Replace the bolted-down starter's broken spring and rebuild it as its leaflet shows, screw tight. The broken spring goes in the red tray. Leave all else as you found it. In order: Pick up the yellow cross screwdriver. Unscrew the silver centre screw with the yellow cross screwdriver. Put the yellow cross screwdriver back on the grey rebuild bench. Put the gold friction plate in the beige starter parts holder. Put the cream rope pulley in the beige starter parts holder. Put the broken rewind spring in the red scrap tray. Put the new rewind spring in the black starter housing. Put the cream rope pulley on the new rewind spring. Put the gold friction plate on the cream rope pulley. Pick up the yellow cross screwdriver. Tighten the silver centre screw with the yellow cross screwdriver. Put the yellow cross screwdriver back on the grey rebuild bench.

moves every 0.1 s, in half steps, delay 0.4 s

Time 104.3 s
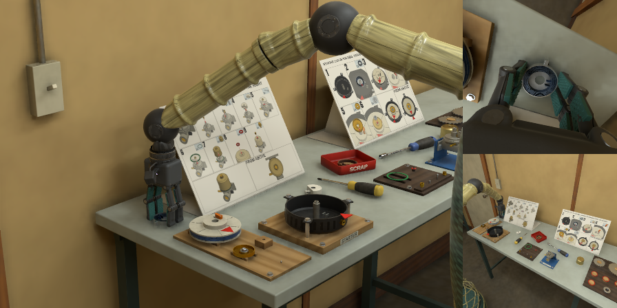C520 R458696697500600500420500561054e558574670

R578472451507480505500
R573478466512464512500
R564486484515452515500
R556490495517444517500
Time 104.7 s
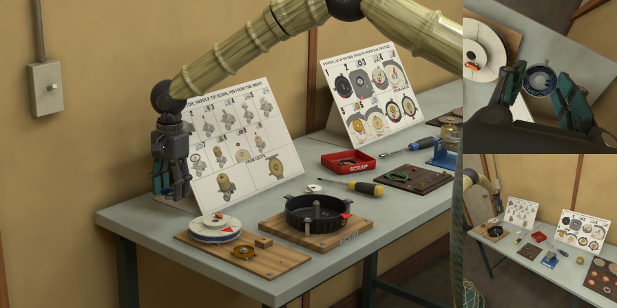C520 R465677691499600501420499560054e565554667

R551492502520442519500
R551492502520440519500e549452503
R553492500521440512500e546460508
R555494500520440506500
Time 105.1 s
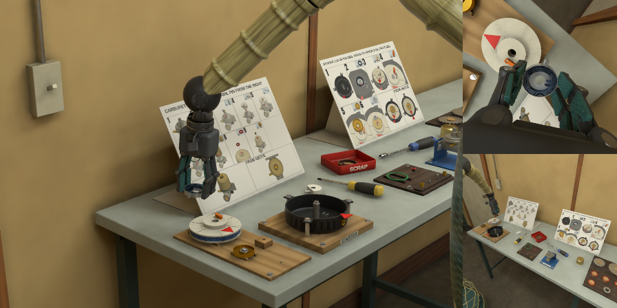C520 R481672684490599508409487539054e576535663

R557498501520438498500
R557500501521438494500
R557500501521440490500
R557498501521440490500
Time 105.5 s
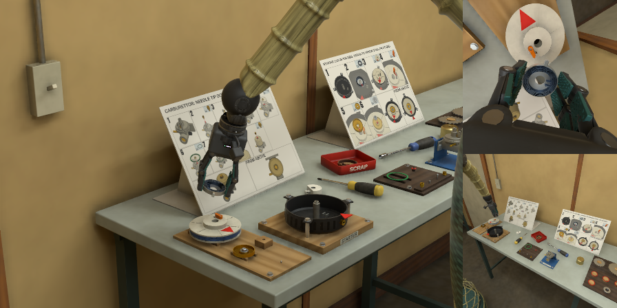C520 R492671684472595514404473492054e586524663

R559500501520440488500e534484518
R559500501522440488500e534484516
R557498501522440488500e534484516
R557500499520440488500e534486516
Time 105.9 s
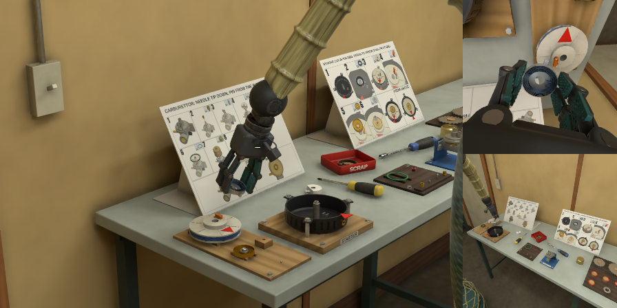C520 R505670684468594514418480446054e594519666

R557500501520440488500e536488520
R557500501520440486500e545494534
R559502499515438485500e562508570
R557506501511440482500
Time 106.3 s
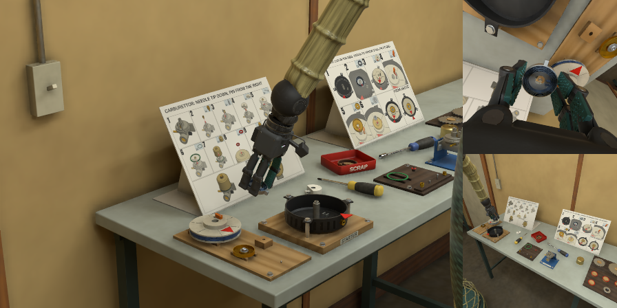C520 R518670685469594515451498413054e601515669

R553508502504444479500
R551510501500446478500
R551512501498444476500
R553512498497442474500e562564592
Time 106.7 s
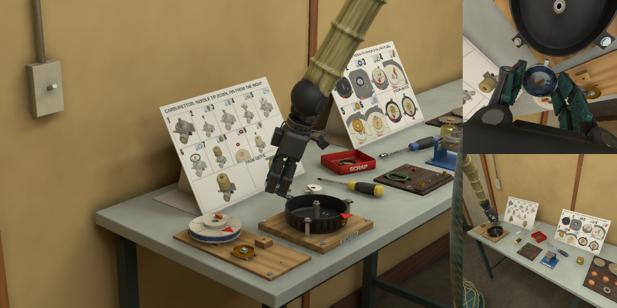C520 R530670684472595514496514401054e611513676

R549510499495446474500
R545510500496454476500
R532516498499466482500
R516520497500480488500
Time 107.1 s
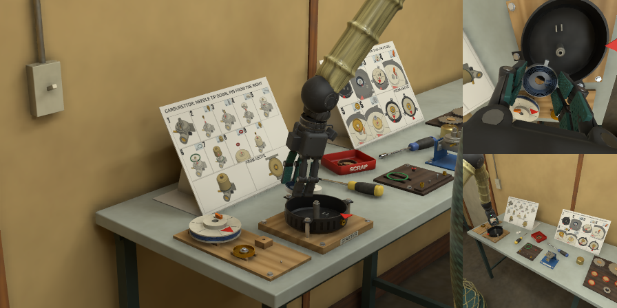C520 R542673685483598506539512409054e627523699

R506516497499492494500
hold
hold
R500498500
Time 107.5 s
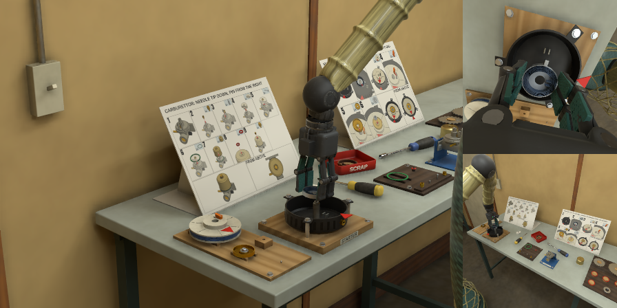C520 R551675685498600500569502428054e634532710

hold
hold
R500500500500498500500
R498500500
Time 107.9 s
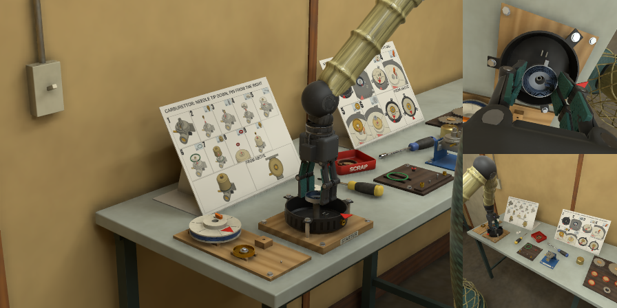C520 R552678685500600500572499430054e633534711

R496502501
R498506498
R500510498
R500510500
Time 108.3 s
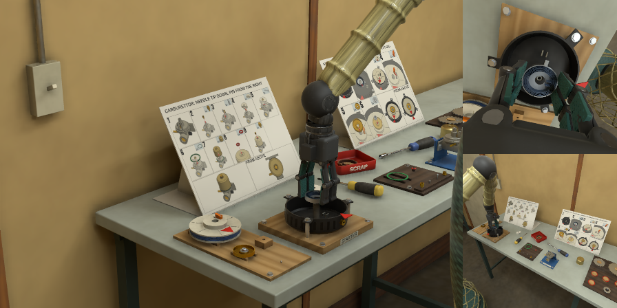C520 R552678685500600500572499431054e633534711

R500510500e494508503
R500512500e494508503
R500512500e494506501
R500500500e500498500
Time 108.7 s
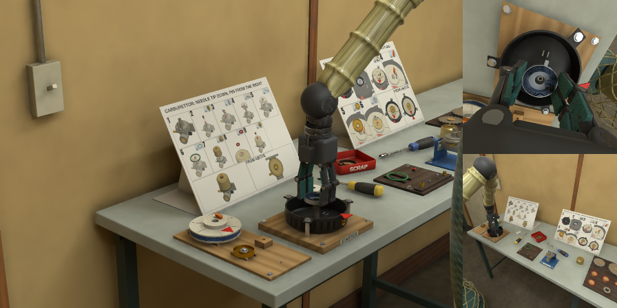C520 R552679685500600500572499431054e632535711

hold
hold
hold
hold
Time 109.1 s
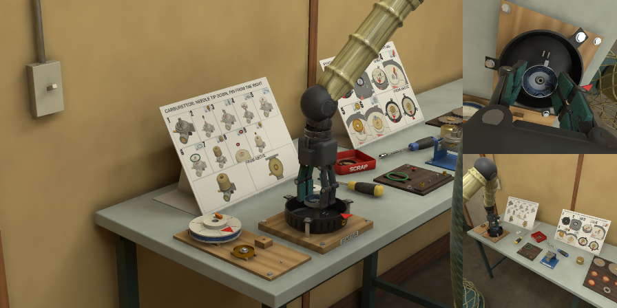C520 R552680685500600500572499431055e631536711

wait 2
R502500498
R504502497
R502506500
R500510500
R500512500
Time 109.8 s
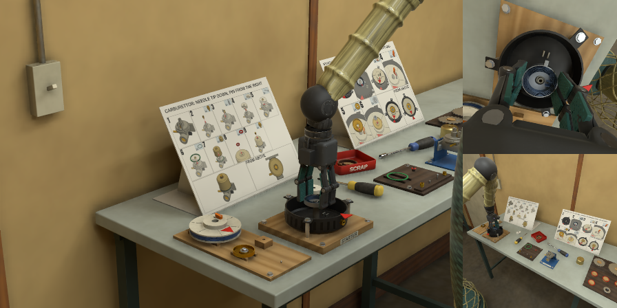C520 R552680685500600500572499431055e631536711

R500510500
R500510500
R500510500
R500500500
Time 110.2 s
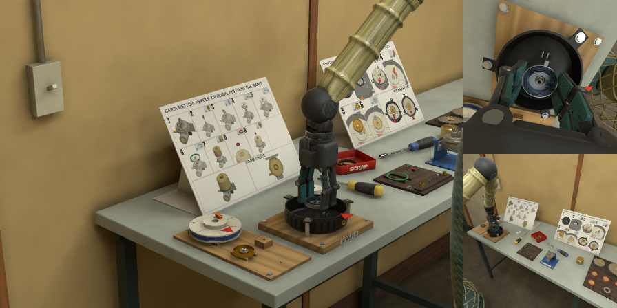C520 R552682685500600500572499431054e630536711

hold
hold
hold
hold
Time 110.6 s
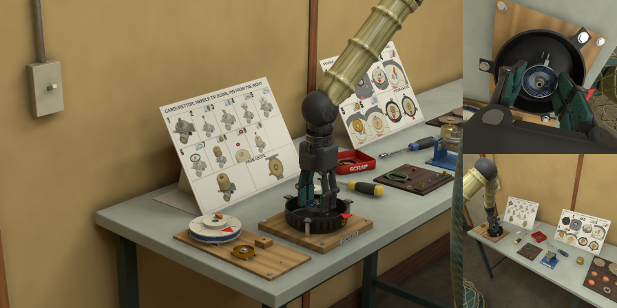C520 R552683685500600500572500431055e629537711

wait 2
R498500498
R498502498
R498506498
R500508498
R500510498
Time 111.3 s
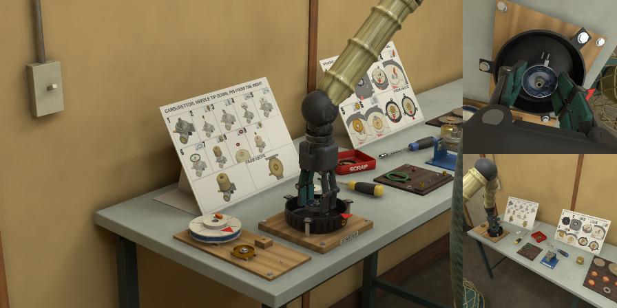C520 R552683685500600500572499431054e629537711

R500512498
R500512500
R500510500
R500510498
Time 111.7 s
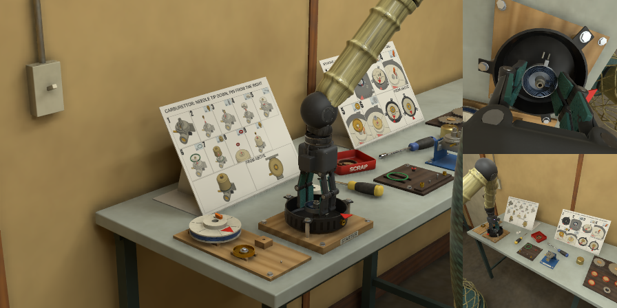C520 R552685685500600500572499431054e628537711

R500510498
R500510500
R500510500
R500510500
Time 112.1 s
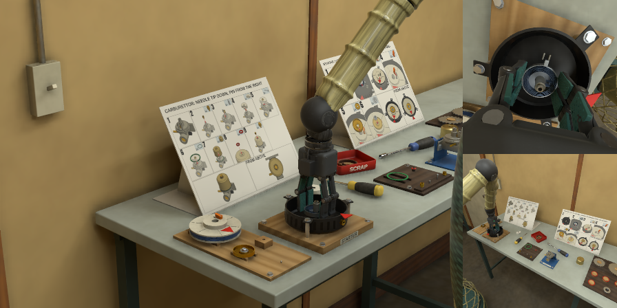C520 R552687685500600500572499431054e626538711

R500512498
R500512498
R500510500
R500510500
